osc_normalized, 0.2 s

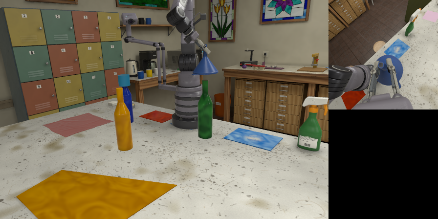R 109 177 413, -57 35 -74, 53 85 0, 16. Camera 1031 778 481, -70 -66 -29, -68 74 -5

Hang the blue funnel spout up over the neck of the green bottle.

[-0.001, -0.002, -0.126, 0.000, 0.000, 0.000, 0.78]
